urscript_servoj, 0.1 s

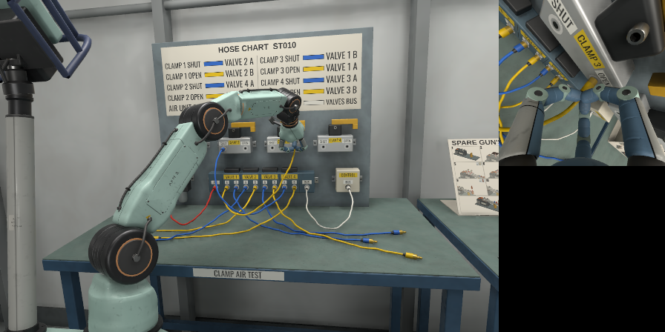R joints 38 30 50 32 56 22, 634 -363 258, 67 -7 -74, 26 -91 33, 1, tips 0 -9 133, 7 3 129, -5 8 135. Torso joints 151. Base. Camera -706 -402 463, 97 16 -19, 15 -99 -4
servoj([0.6686, 0.5254, 0.8777, 0.5589, 0.9704, 0.3794])
rq_move(253)
set_thumb([0.000, -0.009, 0.133])
set_index([0.007, 0.003, 0.129])
set_middle([-0.005, 0.008, 0.135])
set_torso([0.151])
set_base([0.000, 0.000, 0.0000])

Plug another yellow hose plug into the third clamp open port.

servoj([0.6586, 0.5372, 0.8543, 0.5507, 0.9750, 0.3952])
rq_move(255)
set_thumb([0.000, 0.004, 0.125])
set_index([0.001, 0.001, 0.124])
set_middle([0.012, -0.007, 0.120])
